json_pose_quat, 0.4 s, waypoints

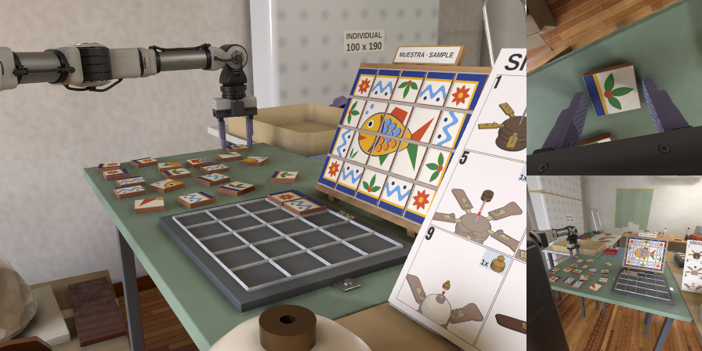R 921 151 22, 1 0 -100, 93 -37 0, 60. Base. Camera 181 -928 285, 59 77 -26, 79 -62 -4
{"arm": {"position": [0.921, 0.151, 0.022], "rotation": [0.000, 0.827, 0.562, 0.004], "gripper": 0.060}, "base": [0.000, 0.000, 0.000]}

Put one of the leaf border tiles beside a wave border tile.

{"arm": {"position": [0.921, 0.151, 0.016], "rotation": [0.001, 0.827, 0.562, 0.004], "gripper": 0.047}}
